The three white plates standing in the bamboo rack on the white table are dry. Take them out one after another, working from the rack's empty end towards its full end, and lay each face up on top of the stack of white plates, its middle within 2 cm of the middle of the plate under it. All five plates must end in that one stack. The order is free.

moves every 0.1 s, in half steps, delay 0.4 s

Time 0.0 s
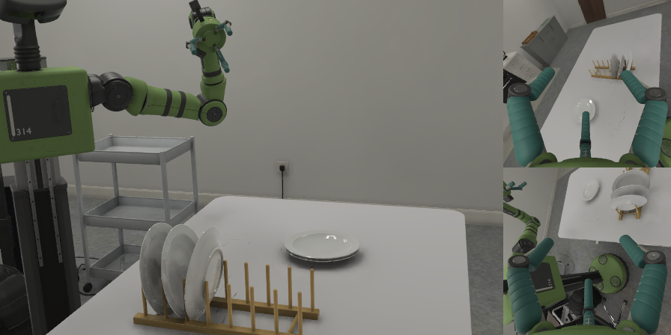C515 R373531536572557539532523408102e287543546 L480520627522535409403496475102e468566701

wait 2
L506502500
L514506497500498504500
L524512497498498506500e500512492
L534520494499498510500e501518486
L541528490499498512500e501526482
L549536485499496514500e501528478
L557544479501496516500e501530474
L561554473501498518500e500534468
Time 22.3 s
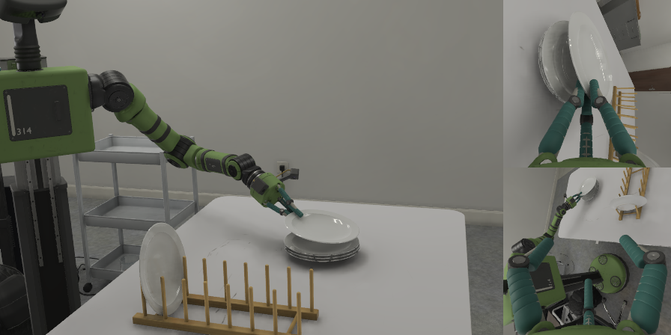C515 R373531536572557539532523408102e287543546 L528628616564543436532410471010e441601702

hold
hold
L498502500498500498500
L498506500
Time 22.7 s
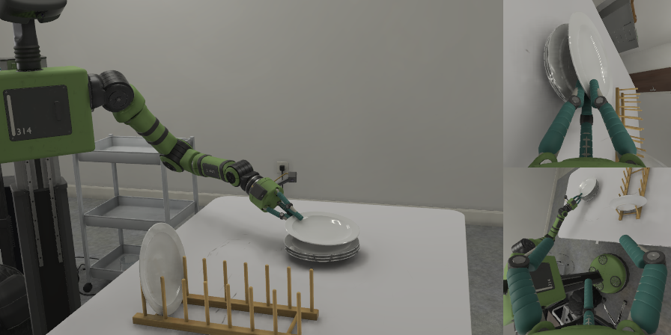C515 R373531536572557539532523408102e287543546 L528629616566541437529409471010e440602702

L498514498496500498500
L500516498
L500522498496498498500
L500522498
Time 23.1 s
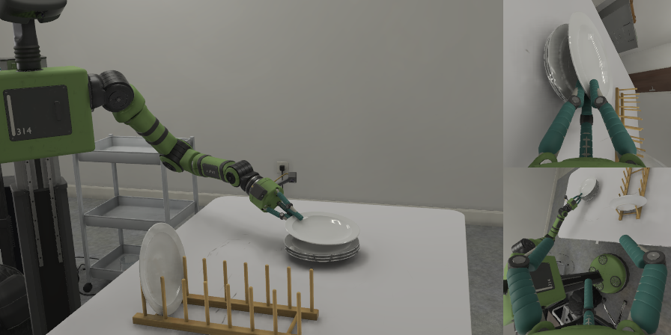C515 R373531536572557539532523408102e287543546 L528629616566541436529409472010e440602702

L498520498
L500512500
L500506500
L500502500
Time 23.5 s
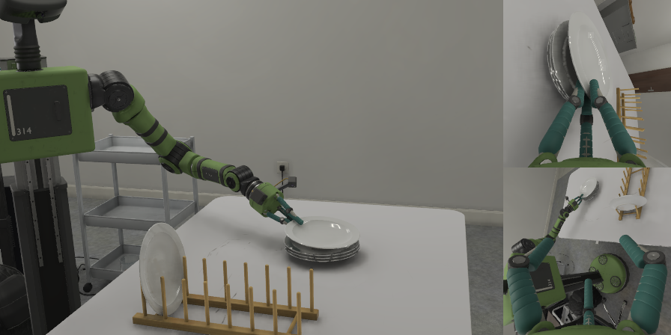C515 R373531536572557539532523408102e287543546 L528633616566539436529408473010e439604700

hold
hold
L498500500
L500500500500500500510
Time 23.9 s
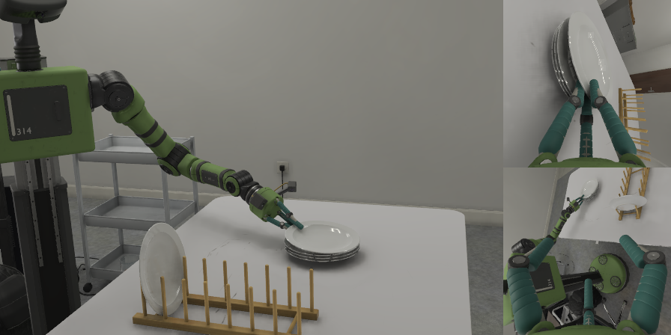C515 R373531536572557539532523408102e287543546 L528635616566539436529408474010e439604699

L500498500500500500506
L500496500500500500509
hold
L500498500500500502506
L498498502502500504500
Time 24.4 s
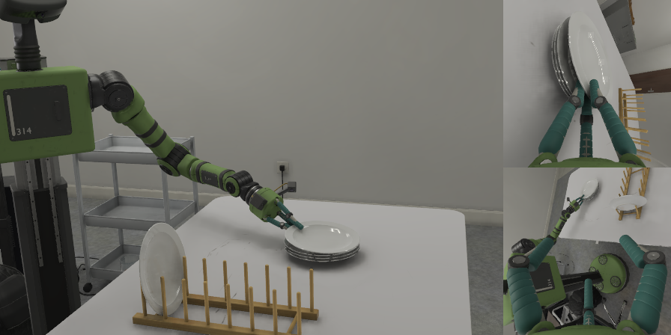C515 R373531536572557539532523408102e287543546 L528635616567539436528408474019e439604699

L496494504506500508515e513488511
L492492508513500511500
L485494517519500519510
L475488525524500527500
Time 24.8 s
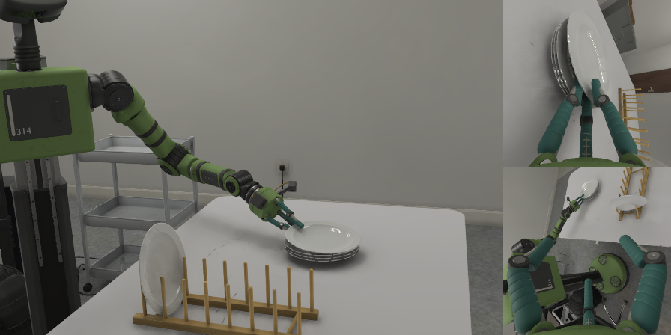C515 R373531536572557539532523408102e287543546 L528635616566540436530408473018e439604699

L466488534526502531504
L458484534522502535500
L456478528516504535500
L455480515508506538500e531450524
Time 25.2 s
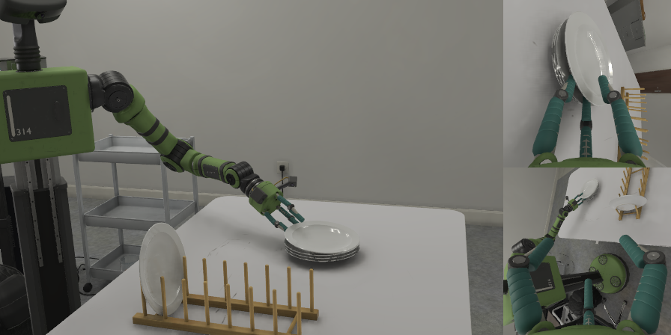C515 R373531536572557539532523408102e287543546 L526632618562551441538414465041e442601702

L456480498502508540500
L453476479496508542500
L446470461496506544500
L435464444496504544500
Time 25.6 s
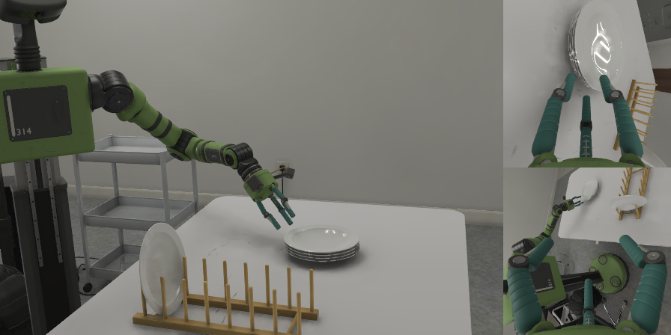C515 R373531536573557539532523408102e287543546 L519630623550568446552427457044e445595707

L426460432498502542500
L420456424502500538500e550472459
L417454418504500536500
L415452415506500532500
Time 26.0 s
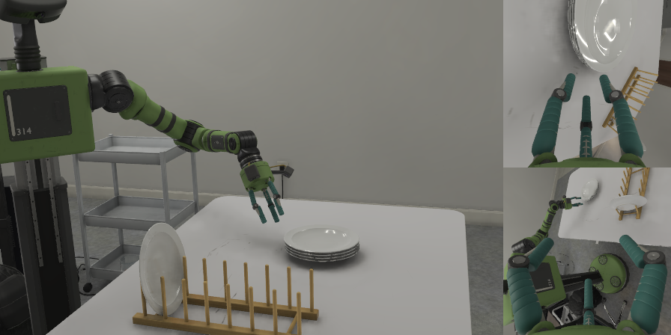C515 R373531536572557539532523408102e287543546 L509625618527578443569443455044e453587706

L415452411508498530500
L417450410509498526500
L421450410511498523500
L421450410511496521500
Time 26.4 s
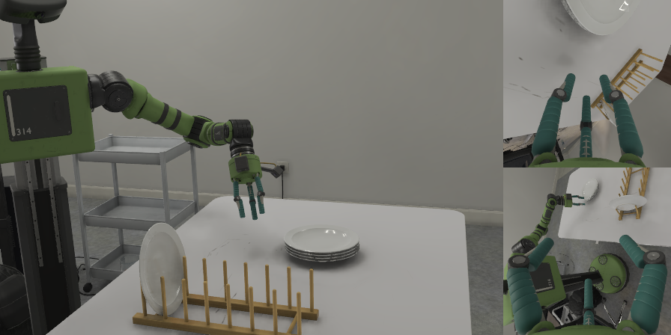C515 R373531536573557539532523408102e287543546 L495617604509582444580460455044e462582698

L421450406511496519500
L423450404511496517500
L424448402513496517500
L426448402513496517500
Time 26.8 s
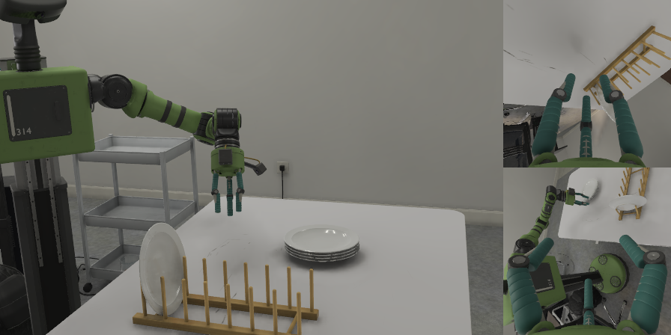C515 R373531536573557539532523408102e287543546 L483610590499586449585474454044e469579687

L426448402515496517500
L428450402517496515500
L430452402519496515500
L439460409519494515500
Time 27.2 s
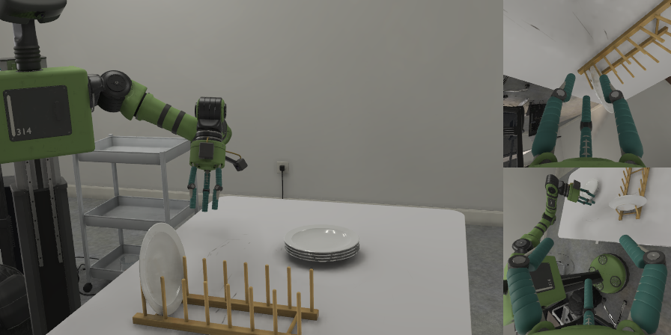C515 R373531536572557539532523408102e287543546 L470602573490589456588487455044e471581665

L448468421517494513500
L463480442513496509500
L474488461510496507500
L487496481
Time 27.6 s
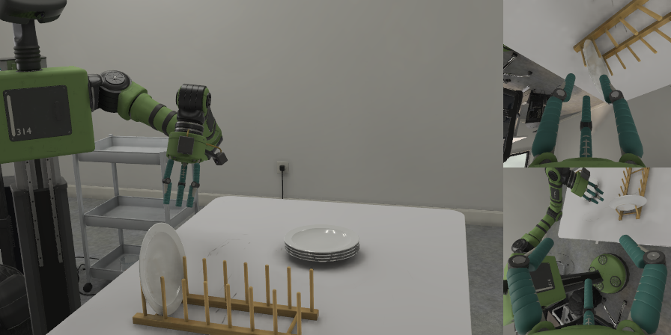C515 R373531536572557539532523408102e287543546 L458593556482592465590501457044e467578639

hold
L500500498
hold
hold
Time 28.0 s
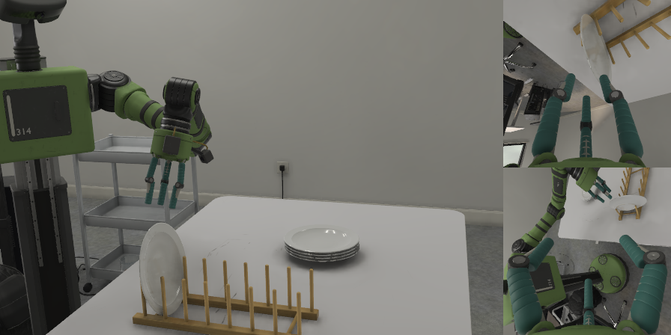C515 R373531536573557539532523408102e287543546 L451590546477593473591510460044e461571623

hold
hold
hold
L502502502
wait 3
L498512494500502500500
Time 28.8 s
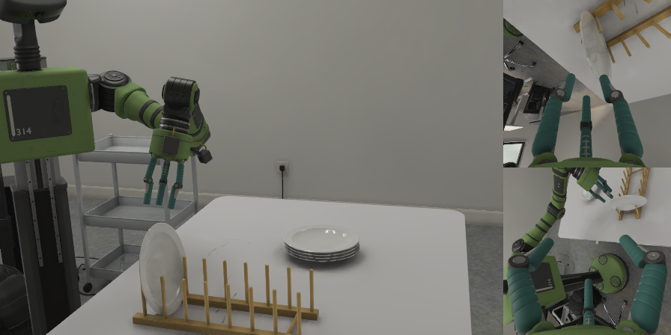C515 R373531536572557539532523408102e287543546 L451590546477593473591511460044e460571622

L497526488
L495544482
L495554480500502500500
L493558480
L493550482
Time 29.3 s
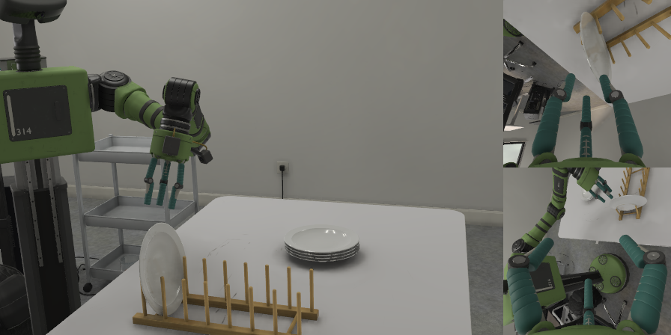C515 R373531536572557539532523408102e287543546 L451591545477593473591511460044e460571622

L495538486
L498526492500500500486
L502514494
L504506496
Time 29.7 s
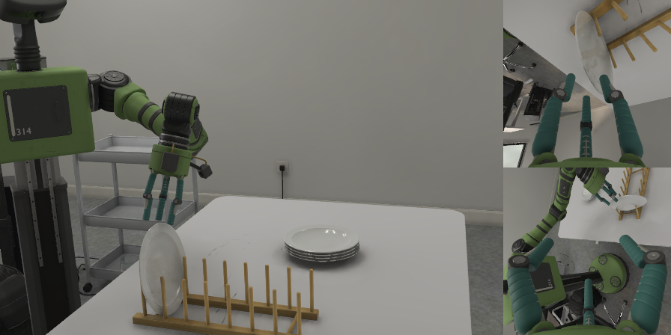C515 R373531536572557539532523408102e287543546 L450600542477593473590511459044e458574621

hold
hold
hold
L502500500500500500470
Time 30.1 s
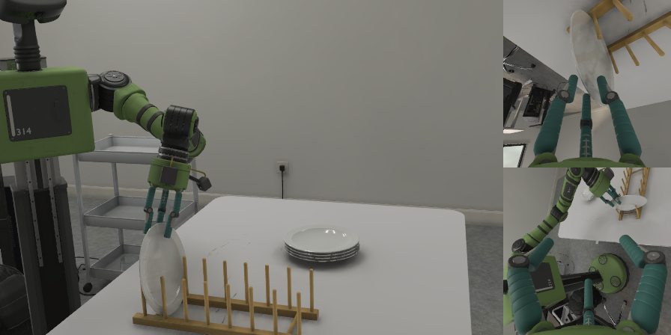C515 R373531536572557539532523408102e287543546 L450604540476593473590511459030e457575621

hold
hold
hold
hold
hold
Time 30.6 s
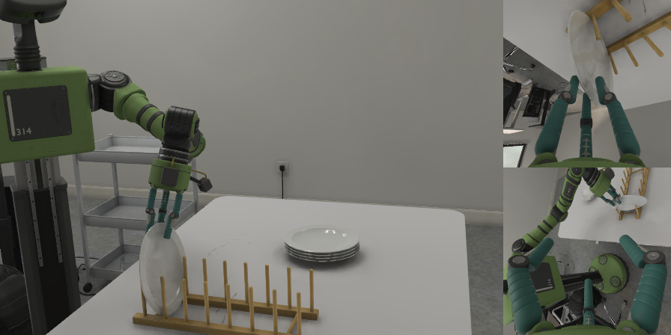C515 R373531536573557539532523408102e287543546 L450604540477593473590511459027e457575621

hold
hold
L498492500
L496482502
L492460502
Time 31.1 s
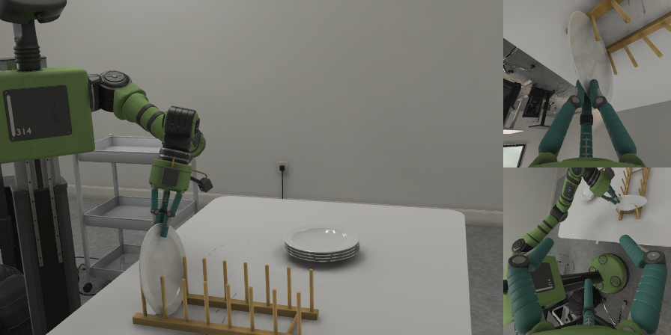C515 R373531536572557539532523408102e287543546 L450604540477594473590511459010e457575621

L488438505e499482488
L484418507496502500500
L485406511492502502500
L491408519484504505500
L499418524476506505500
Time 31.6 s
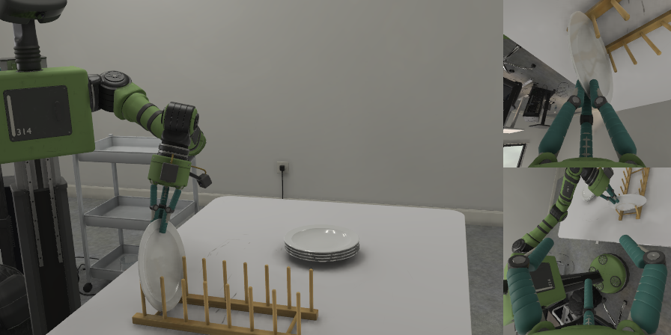C515 R373531536572557539532523408102e287543546 L450601540477594474590511459010e457574620

L512436533468510504500
L524450543464510502500
L539464554462510494500
L553476561463508486500
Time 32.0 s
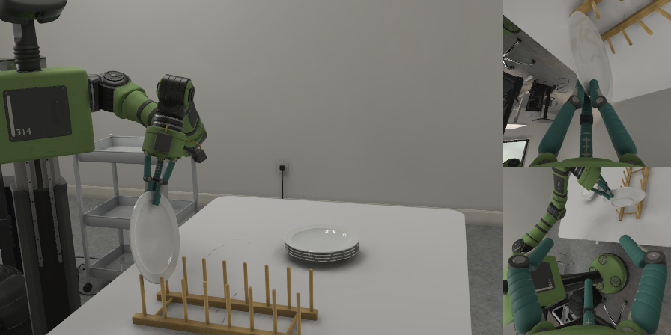C515 R373531536573557539532523408102e287543546 L448584543474591467589509456010e459570621

L566492570467506478500
L578504576472504471500
L587518581478500465500e527526621
L593528581482498463500
